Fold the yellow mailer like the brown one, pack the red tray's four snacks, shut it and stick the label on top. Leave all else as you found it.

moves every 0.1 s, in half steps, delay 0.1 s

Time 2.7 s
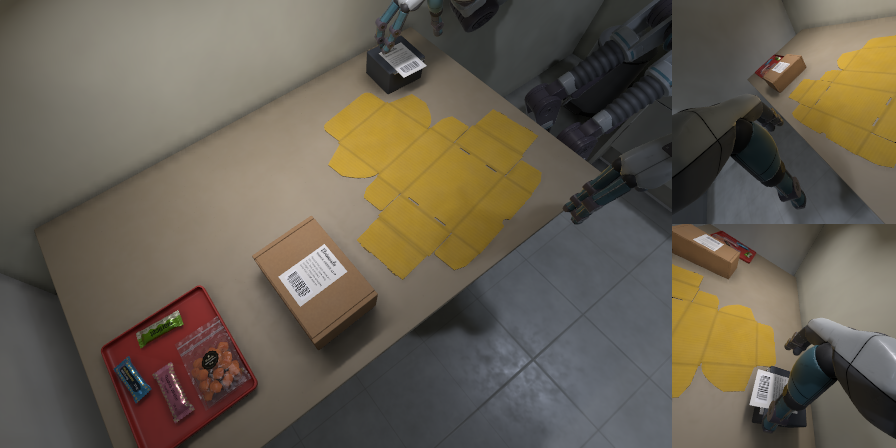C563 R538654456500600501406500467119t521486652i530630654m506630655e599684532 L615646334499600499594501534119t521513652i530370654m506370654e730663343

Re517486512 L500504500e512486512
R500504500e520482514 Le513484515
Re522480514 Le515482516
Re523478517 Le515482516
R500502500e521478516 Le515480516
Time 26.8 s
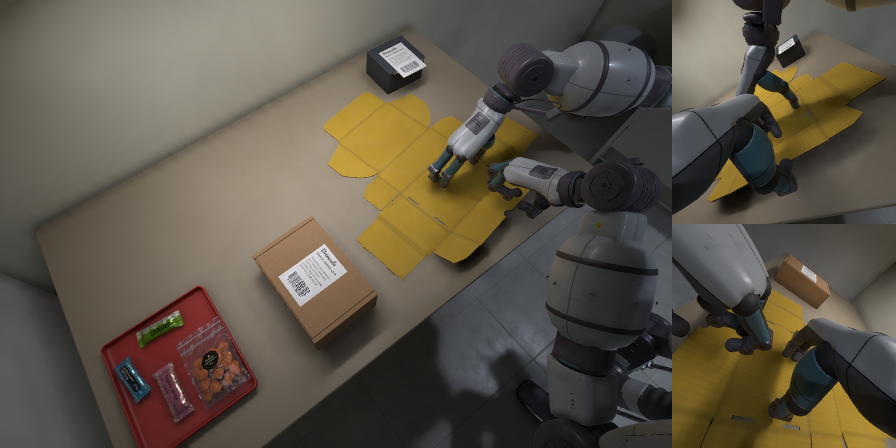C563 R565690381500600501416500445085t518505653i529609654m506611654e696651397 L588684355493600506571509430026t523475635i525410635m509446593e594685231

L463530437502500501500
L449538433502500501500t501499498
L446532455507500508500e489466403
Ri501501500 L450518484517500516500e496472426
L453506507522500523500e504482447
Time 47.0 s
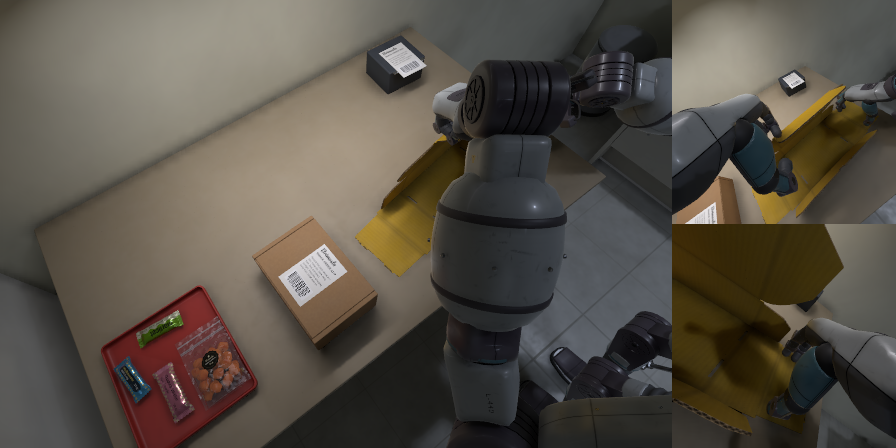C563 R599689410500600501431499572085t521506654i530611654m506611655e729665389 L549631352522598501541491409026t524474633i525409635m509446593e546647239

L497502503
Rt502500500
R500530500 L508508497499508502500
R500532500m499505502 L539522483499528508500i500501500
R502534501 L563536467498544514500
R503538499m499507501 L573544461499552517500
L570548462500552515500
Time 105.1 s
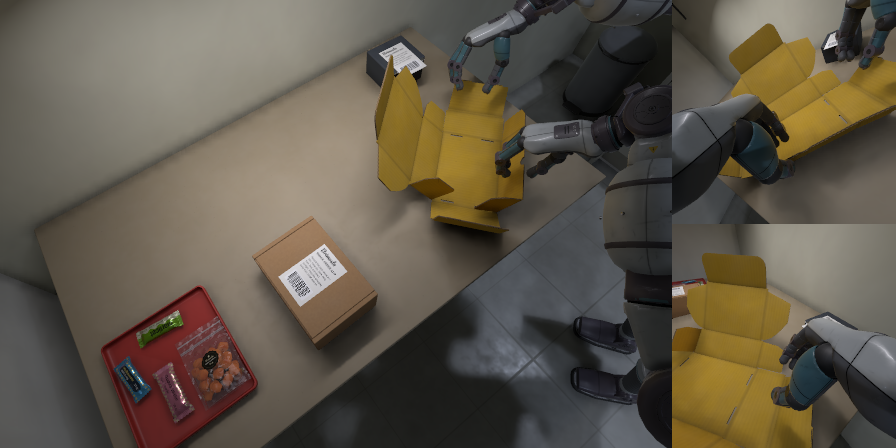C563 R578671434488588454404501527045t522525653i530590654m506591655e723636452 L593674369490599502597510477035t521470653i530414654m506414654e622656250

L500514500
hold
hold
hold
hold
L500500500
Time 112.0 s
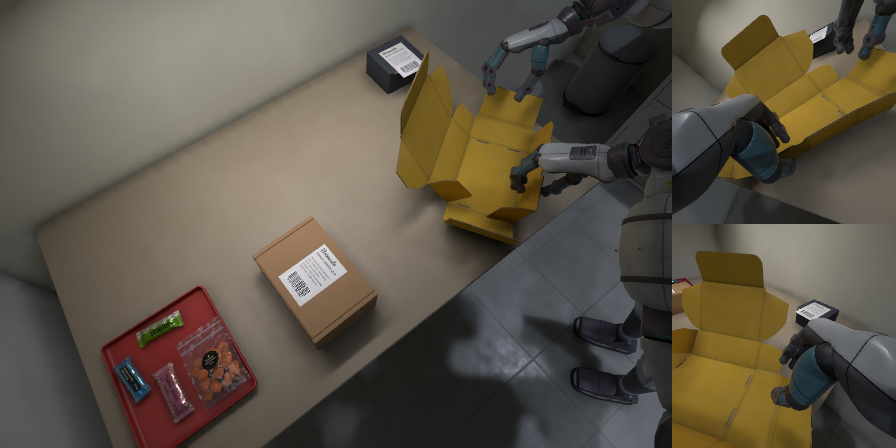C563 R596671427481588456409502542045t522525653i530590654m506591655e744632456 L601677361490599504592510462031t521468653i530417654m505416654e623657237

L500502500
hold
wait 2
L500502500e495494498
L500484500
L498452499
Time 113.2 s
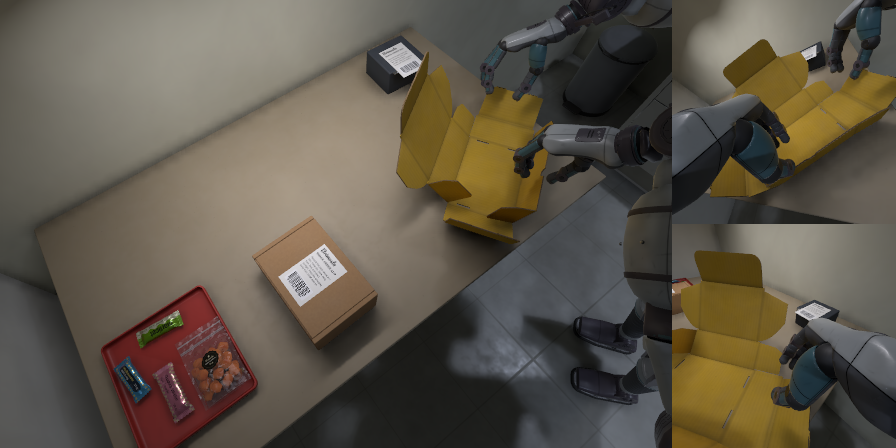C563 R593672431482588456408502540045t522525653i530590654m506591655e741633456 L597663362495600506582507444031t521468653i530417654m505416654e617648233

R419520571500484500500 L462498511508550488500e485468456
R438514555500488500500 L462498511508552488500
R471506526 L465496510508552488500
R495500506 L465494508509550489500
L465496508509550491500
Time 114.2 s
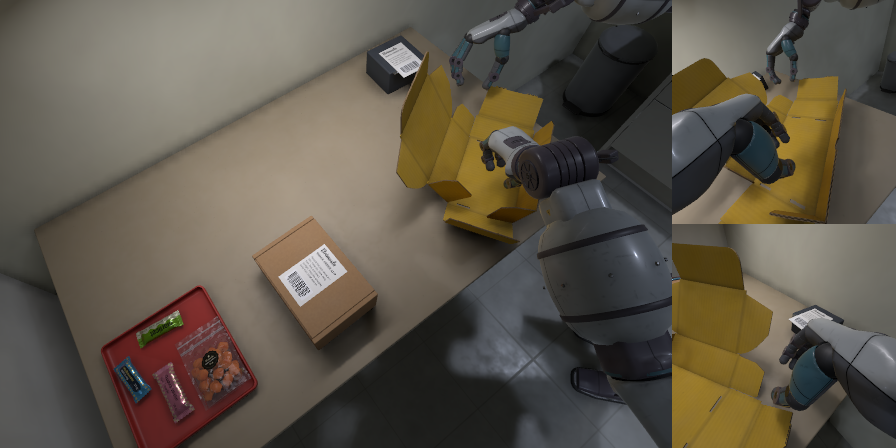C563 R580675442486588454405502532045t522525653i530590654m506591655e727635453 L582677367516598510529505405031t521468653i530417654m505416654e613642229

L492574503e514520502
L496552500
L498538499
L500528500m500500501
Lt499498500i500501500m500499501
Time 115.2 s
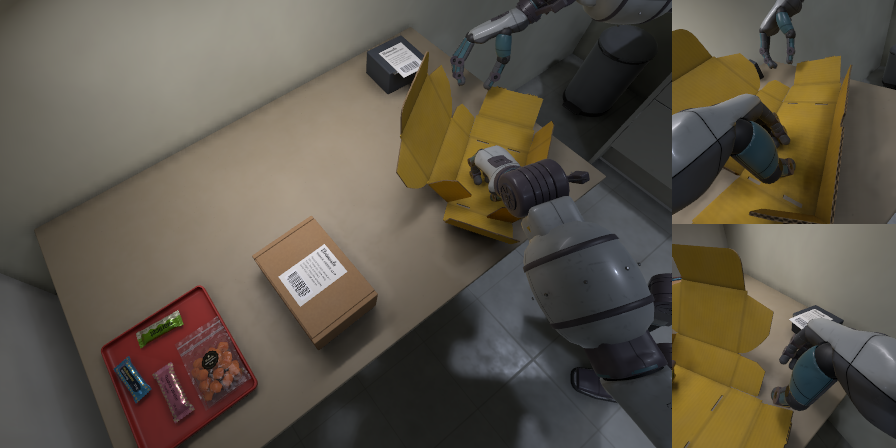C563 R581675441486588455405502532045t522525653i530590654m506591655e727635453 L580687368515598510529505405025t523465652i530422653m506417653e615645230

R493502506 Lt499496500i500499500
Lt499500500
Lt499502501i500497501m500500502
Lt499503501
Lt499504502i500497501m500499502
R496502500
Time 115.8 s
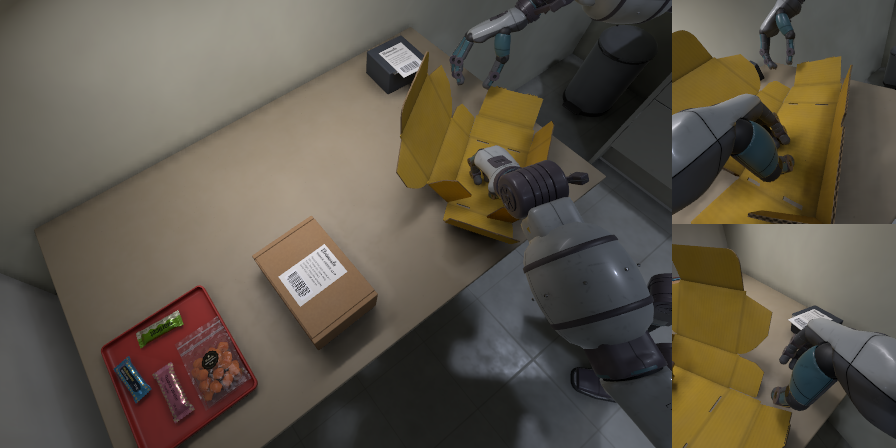C563 R581675442486588454405502532045t522525653i530590654m506591655e727635453 L580688368514598511529506405022t523461652i530419654m506418653e615645230

R487524481 Lt498505501i500498500
R474556451
R475564434
R485544436e491524485
R516518450504500502500e522506501
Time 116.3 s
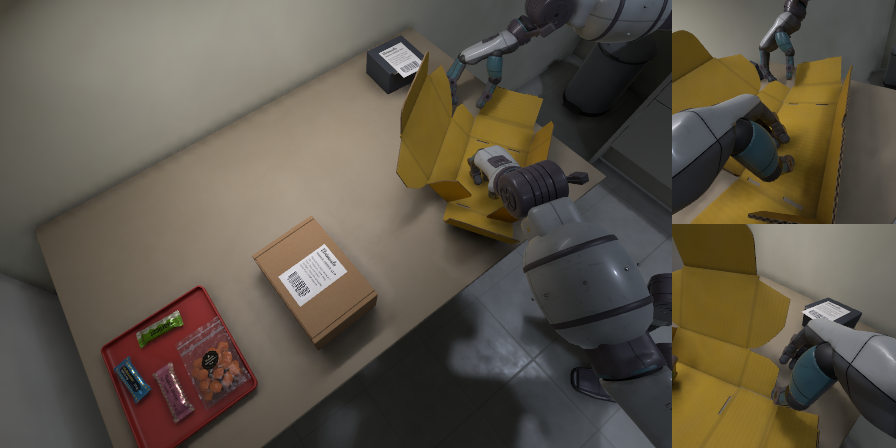C563 R577685430487588454405502532045t522525653i530590654m506591655e723641448 L580688368514598511529506405023t523462652i530417654m506419653e615646230

R551510461506498501500e551494514
R569498465511498501500
R567492458514498498500
R547480445516504494500
R524470432515512491500
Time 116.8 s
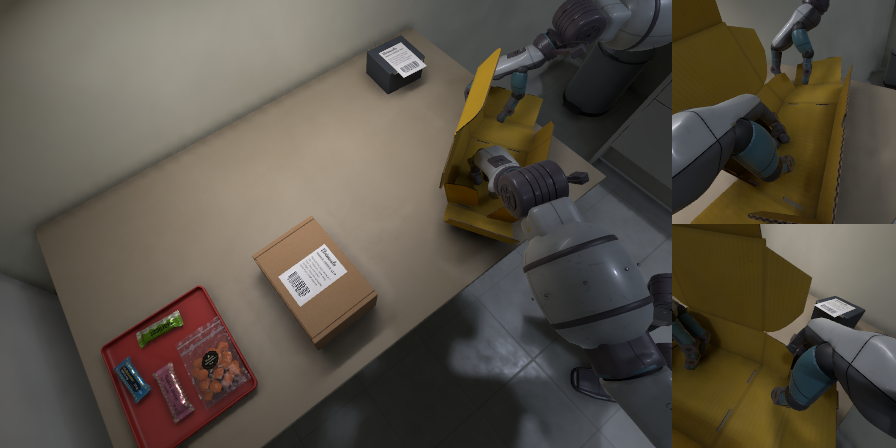C563 R591683419487592464405499532046t522525653i530592655m506591655e736639452 L580688368514598511530506405023t523462652i530417654m506419653e615646230

R504472425511524494500
R488482424509538500500
R479498426506548505500
R472510432506550511500
R464520440503550517500i501498500
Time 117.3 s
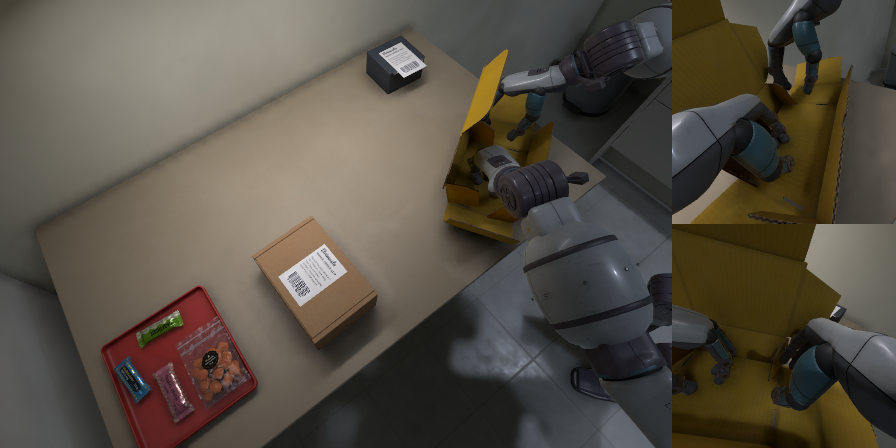C563 R589680401475594477422494562045t522525653i529591654m506591655e729653441 L580688368514598511529506405023t523462652i530417654m506419653e615646230

R458528448502546519500
R458532461502534514500
R462530476501518507500
R474522490i500501500
R486512498
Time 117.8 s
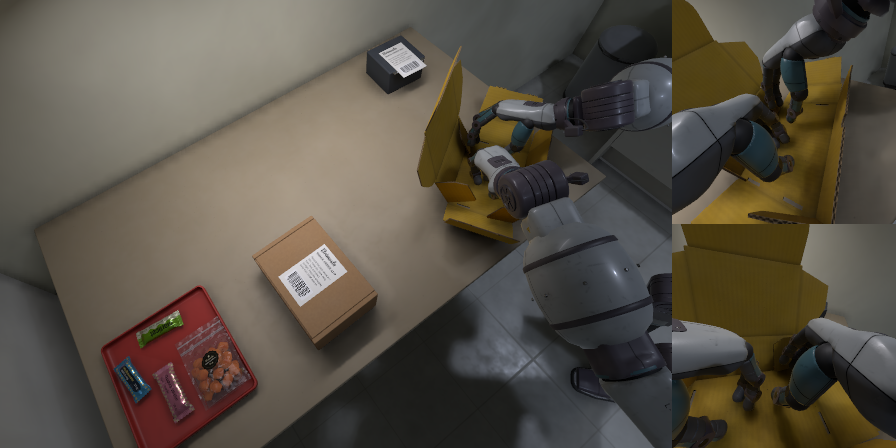C563 R580685393461591486440486579045t522525653i530589654m506591655e721667425 L580688368514598511529506405023t523462652i530417654m506419653e615646230

hold
Ri499502501
hold
hold
Ri500501500
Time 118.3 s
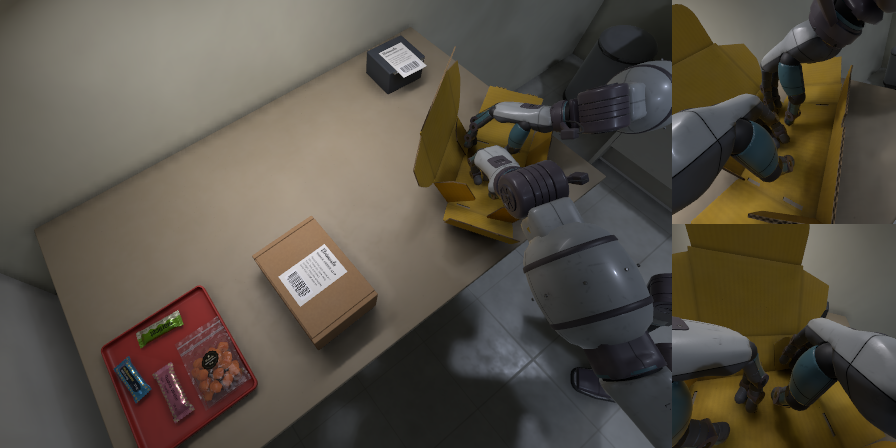C563 R580686393461591486440486579045t522525653i530591655m506591655e720667425 L580688368514598511529506405023t523462652i530417654m506419653e615646230

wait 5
Ri500501499
hold
hold
hold
hold
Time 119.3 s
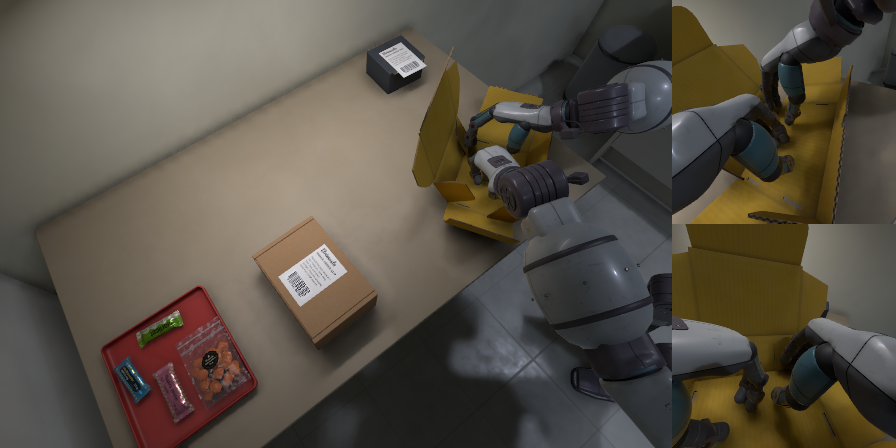C563 R580686393461591486440486579045t522525653i530591654m506591655e721667425 L580688368514598511529506405023t523462652i530417654m506419653e615646230

Ri501500501
hold
R496504498
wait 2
R497504501
Ri499500500
R499504502
R510494511500492496500e511480525
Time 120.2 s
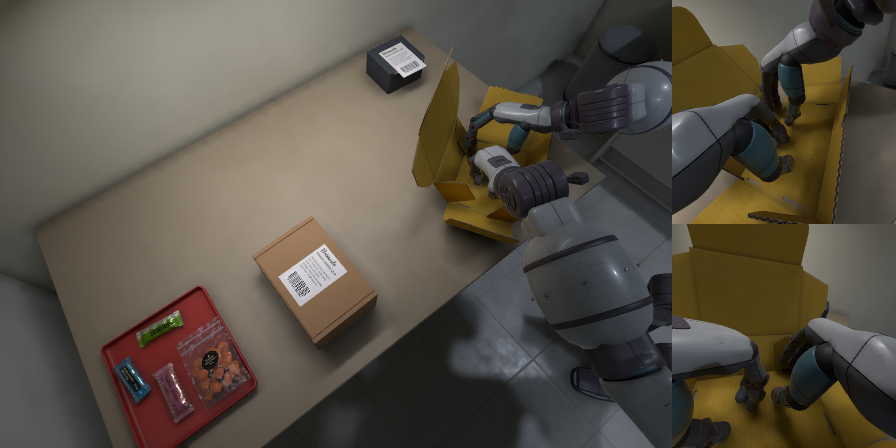C563 R580686392461591486440486579045t522525653i530591655m506591655e721667425 L580688368514598511529506405023t523462652i530417654m506419653e615646230

R528482526501484492500e525460551
R535474538501476487500
R533480539500470487500
R523482541498466486500
R520488542496464485500
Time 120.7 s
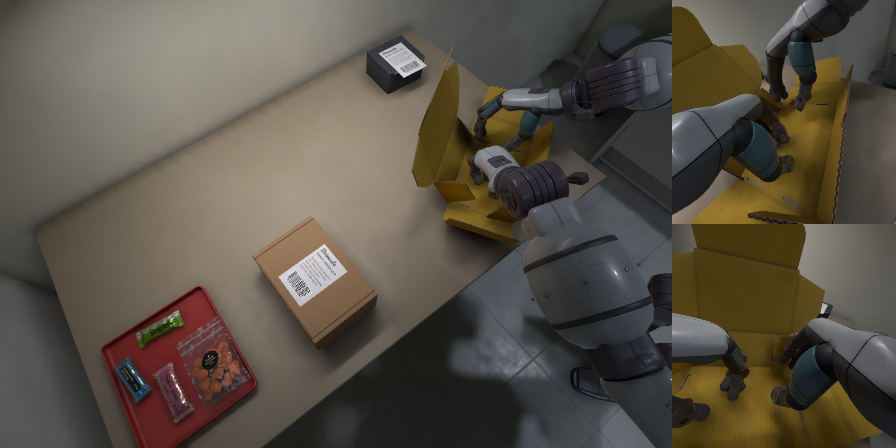C563 R588681399472594481426491566045t522525653i530591655m506591655e728655439 L580688368514598511530506405023t523462652i530417654m506419653e615646230

R516492547493464486500
R513496550492464488500
R507500552494464495500
R505506551495466502500
R511484549496474505500e533448535
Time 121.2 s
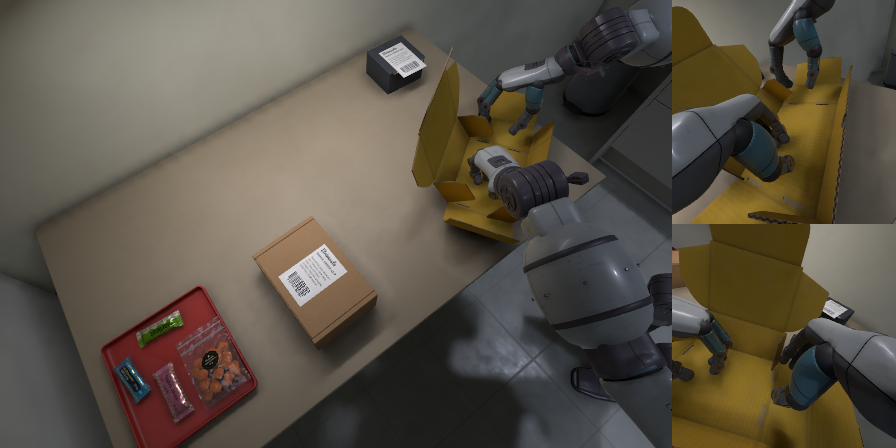C563 R593680411488595471408500540045t522525653i530591655m506591655e734640451 L580688368514598511529506405023t523462652i530417654m506419653e615646230

R518448541498486505500e532442536
R533430519503486503500
R551442490512478503500
R565458464519468506500
R576476444524460509500
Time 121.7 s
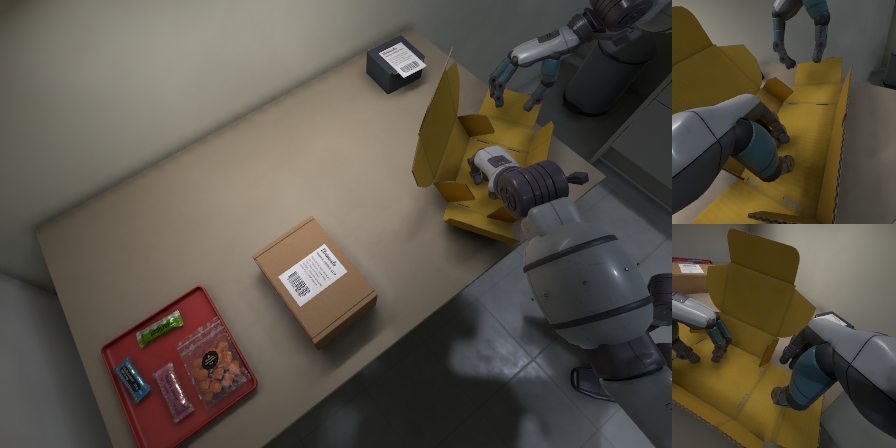C563 R602667415489596474403495522045t522525653i530591655m506591655e744626459 L580688368514598511529506405023t523462652i530417654m506419653e615646230

R582484436527454508500
R583488434527452508500
R570500442525458507500
R554520454520464505500
R522552477513476501500
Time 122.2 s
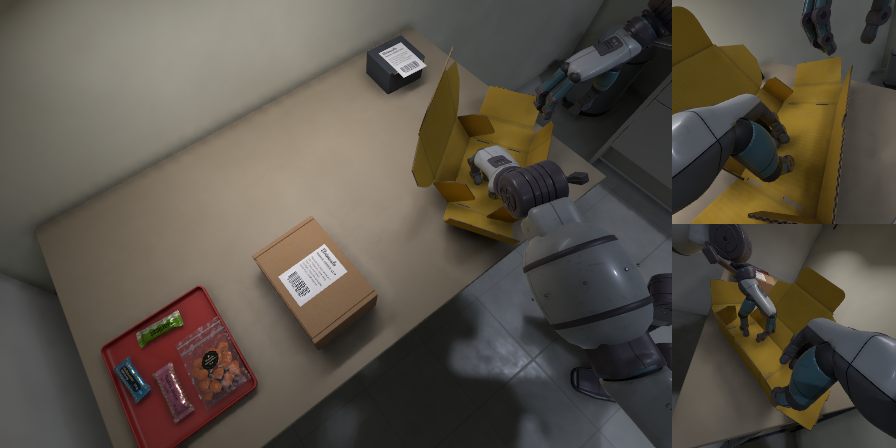C563 R620663401488599492402486485045t522525653i530591655m506591655e754616462 L580688368514598511529506405023t523462652i530417654m506419653e615646230

R490584498
R467598509
R459590517
R467564514
R479538508
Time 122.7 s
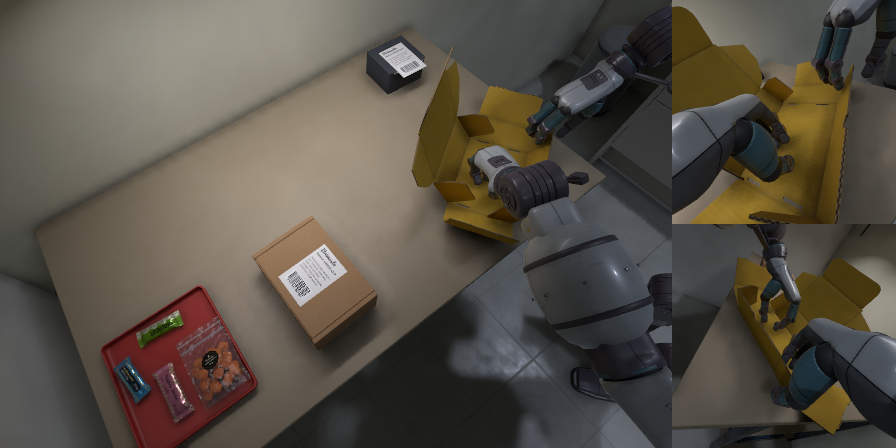C563 R618684401488599496404487474045t522525653i530591655m506591655e752626458 L580688368514598511529506405023t523462652i530417654m506419653e615646230

R489518504
hold
hold
hold
hold
R481502513500488500500
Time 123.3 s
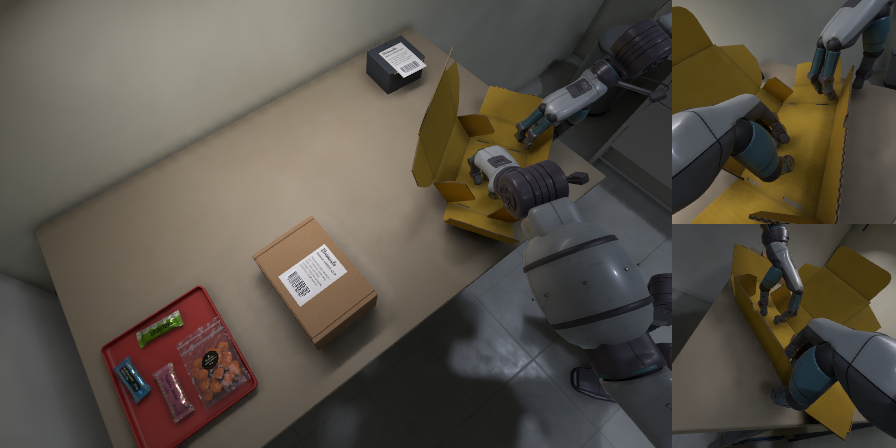C563 R617687401488599496404487474045t522525653i530591655m506591655e751628458 L580688368514598511529506405023t523462652i530417654m506419653e615646230

R468502523502474501500
R465500519502458501500
R473498505504446502500
R477494496504440502500
R479494493504438502500
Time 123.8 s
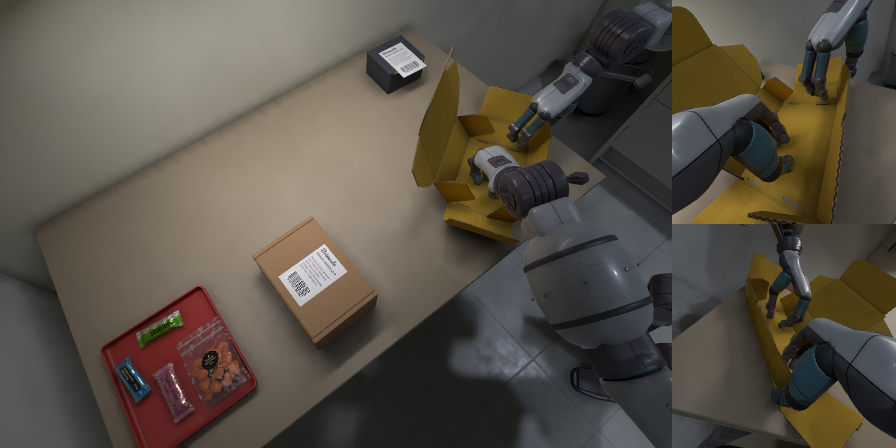C563 R611686404488599495415487449045t522525653i530591655m506591655e744625459 L580688368514598511529506405023t523462652i530417654m506419653e615646230

R478492490501440503500t499501500
R475492488501442503500
R462488478498458499500
R445486466495476496500t498502500e417522475
R444490450494486489500e414520472
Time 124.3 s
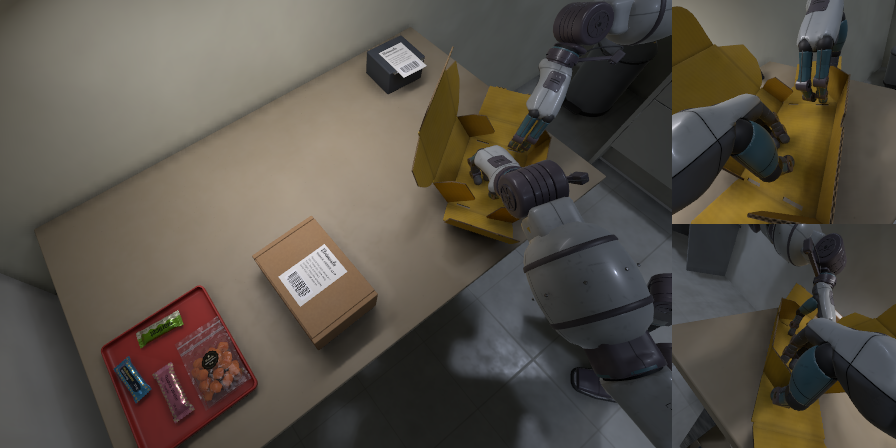C563 R605684401489599491449487415046t522524653i530591655m506591655e729630456 L580688368514598511530506405023t523462652i530417654m506419653e615646230

R453496439492488483500e416520468
R472504430491490481500
R490512430491490481500t499503500
R508514440494494484500t500503500
R514514456495496491500
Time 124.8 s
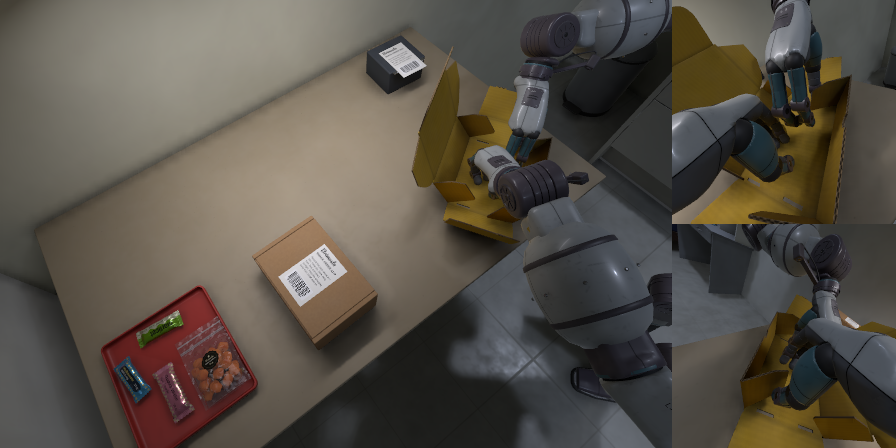C563 R597684383505598483457487410045t520525653i530591655m506591655e708636447 L580688368514598511529506405023t523462652i530417654m506419653e615645230

R510508478t501502500
R503506493
Rt502501500
hold
Rt502500500
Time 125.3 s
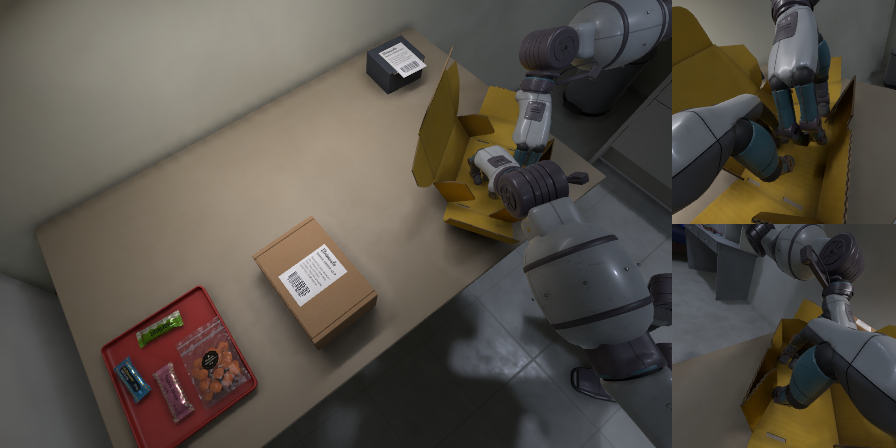C563 R599685379507598482458486410044t521526653i530591655m506591655e709637447 L580688368514598511529506405023t523462652i530417654m506419653e615645230

hold
hold
Rt501499499
hold
hold
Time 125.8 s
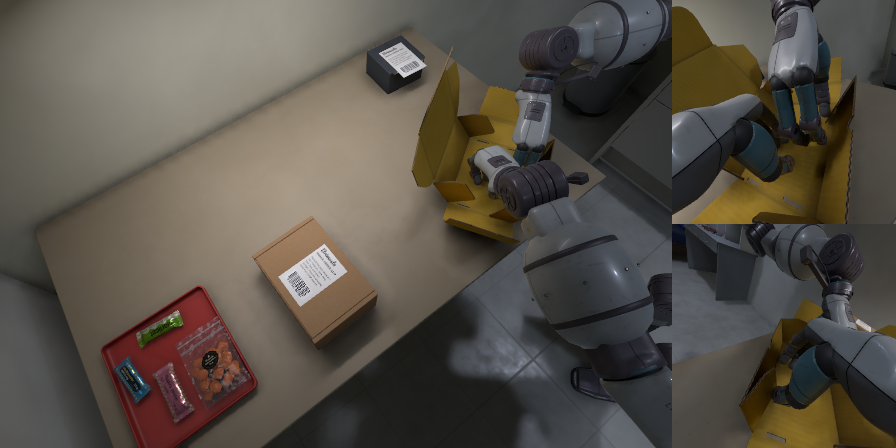C563 R599685379507598482458486410044t521526653i530591655m506591655e709637447 L580688368514598511529506405023t523462652i530417654m506419653e615646230

hold
hold
hold
Rt501499501
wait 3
R487496523501502503500t500502500i500498500m500498500
R480490544504504506500m500499500
R482488558506506511500t500507499i500495499m500498499
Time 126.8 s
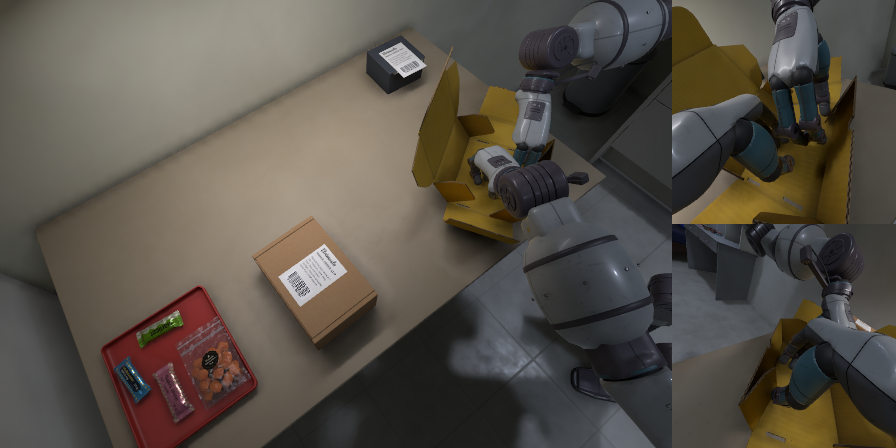C563 R598684382506598482457486411044t521526653i529590655m506590655e709636448 L580688368514598511529506405023t523462652i530417654m506419653e615646230

R496494557507508514500t501512498i500492498m500496499
R509500557508508517500t500501500i501500500m500499500e553480529
R519498555508508517500t500496501i500503501
R522480548506506511500
R520456538503506503500
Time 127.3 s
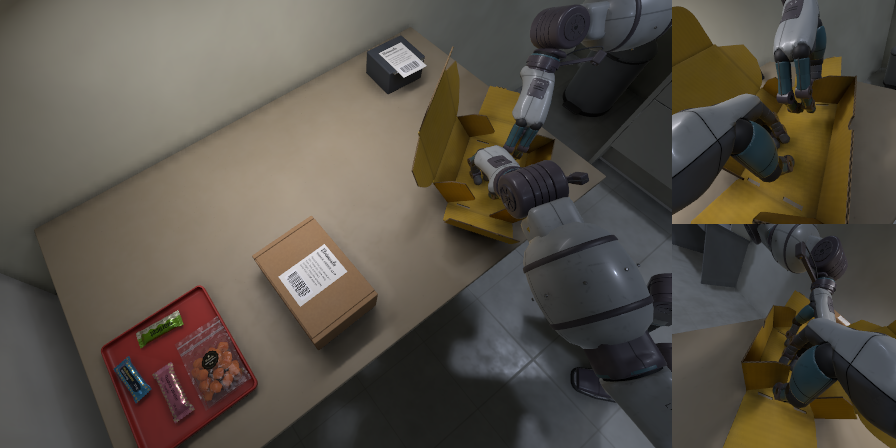C563 R599682395493599488454486412036t522531653i530587654m506588654e719632453 L580688368514598511529506405023t523462652i530417654m506419653e615646230

R513426530500504500500
R507410527496504498500
R503426532488514497500
R502456545477526494500e536476517
R501480560464538492500
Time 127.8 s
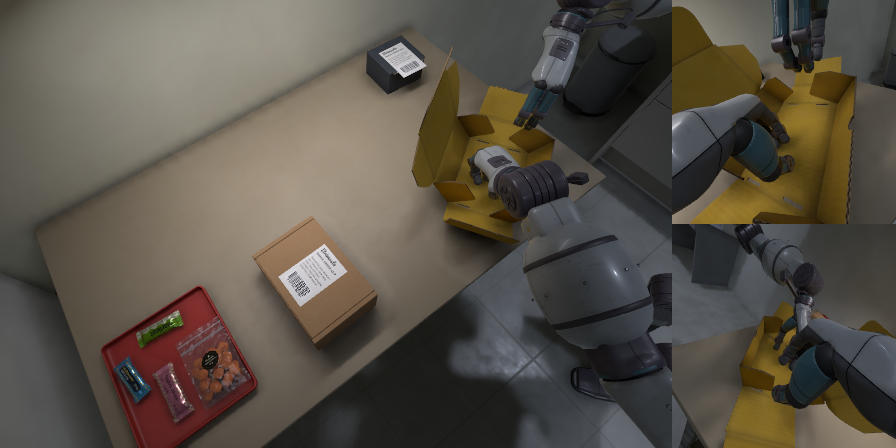C563 R602664403491599487448484416040t522528653i530588655m506588654e726624458 L580688368514598511529506405023t523462652i530417654m506419653e615646230

R501492571457548493500
R503502572455550493500
R502504569456550491500
R499508561457550487500
R495514550459550484500
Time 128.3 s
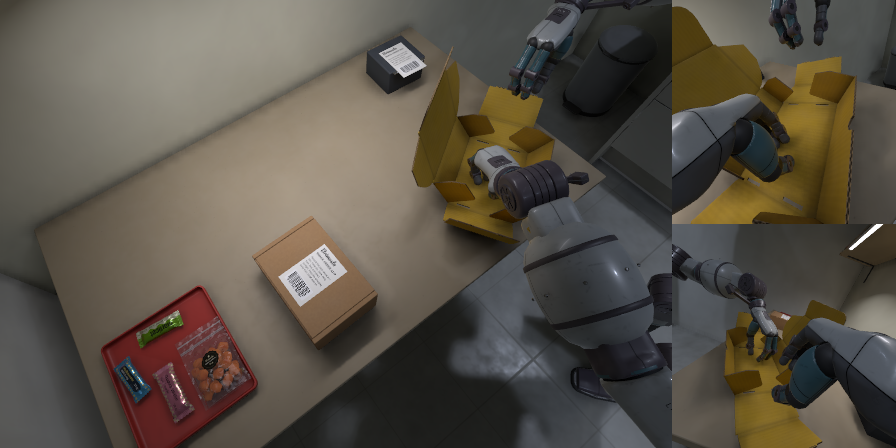C563 R604660419485589457420464452040t522528653i530588655m506588654e742622461 L580688368514598511529506405023t523462652i530417654m506419653e615646230

R487524534462546476500e526488505
R480532520464544468500
R477534512466542463500
R477536507467540461500
R478534505468538464500
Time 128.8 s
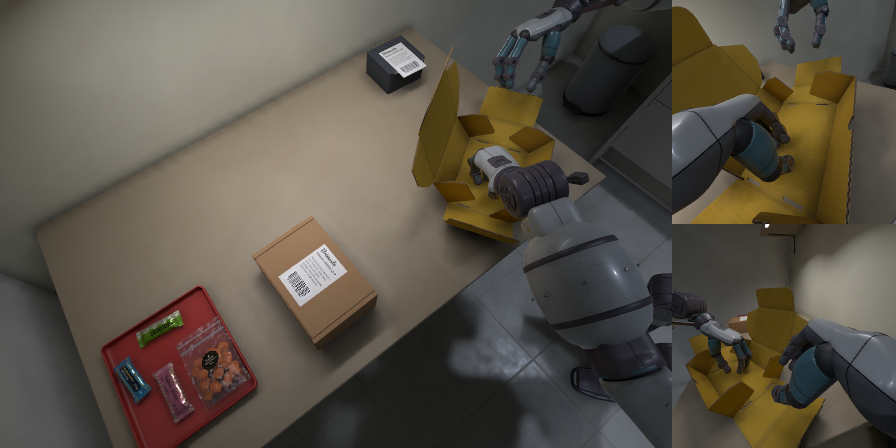C563 R601664426482575436403477501040t522528653i530588655m506588654e748619462 L580688368514598511529506405023t523462652i530417654m506419653e615646230

R480532504473534468500
R487522505482524476500
R492514503491514487500
hold
hold
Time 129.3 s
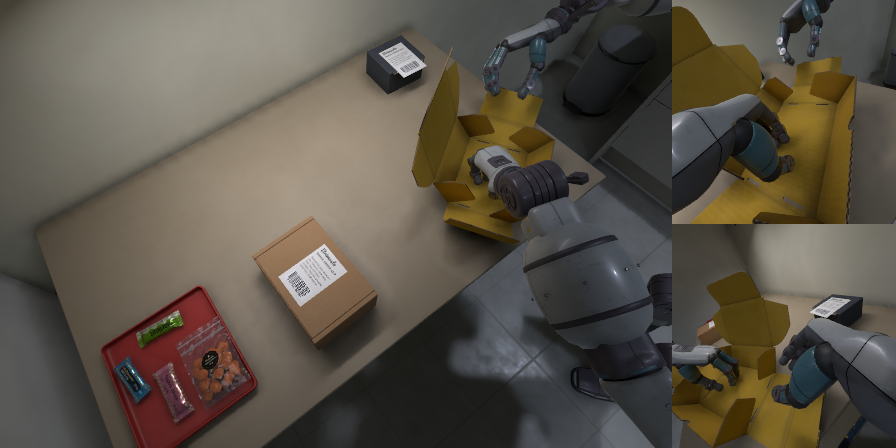C563 R597670427481564426404503528040t522528653i530588655m506588654e745617463 L580688368514598511529506405023t523462652i530417654m506419653e615646230

hold
Rt500498500i500504500m500501500
Rt499481501i500523498m500513500
Rt498458497i500548490m499538496
Rt499444487i500555483m500557486
